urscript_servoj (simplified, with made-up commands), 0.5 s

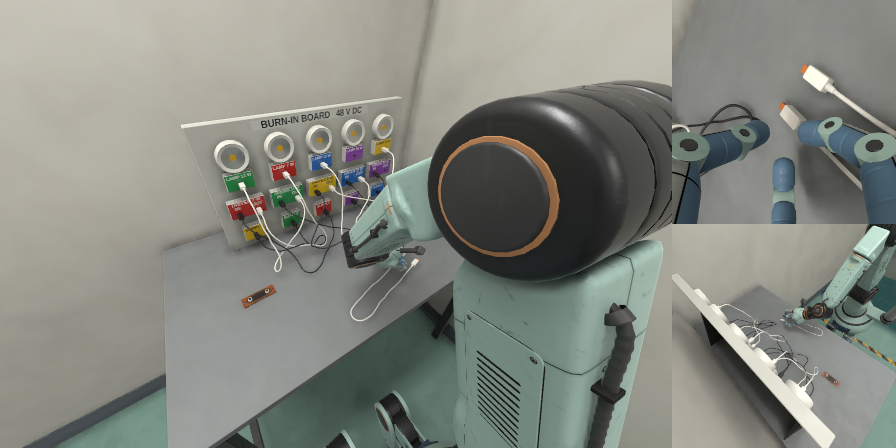R joints 9 4 130 -82 44 -44, 384 -242 850, 20 -75 -63, -16 61 -77, 26, tips 0 -21 146, 18 10 146, -19 11 147. Torso joints 87. Base. Head -31 39. Camera 74 165 1344, 66 -41 -63, -52 -85 0
servoj([0.1611, 0.0668, 2.2706, -1.4333, 0.7604, -0.7752])
rq_move(208)
set_thumb([0.000, -0.021, 0.146])
set_index([0.018, 0.010, 0.146])
set_middle([-0.019, 0.011, 0.147])
set_torso([0.087])
set_base([0.000, 0.000, 0.0000])
set_head([-0.5486, 0.6790])

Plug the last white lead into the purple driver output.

servoj([0.1873, 0.0822, 2.2649, -1.4601, 0.7392, -0.7656])
rq_move(209)
set_index([0.018, 0.009, 0.146])
set_base([0.000, 0.000, -0.0001])
set_head([-0.5475, 0.6796])
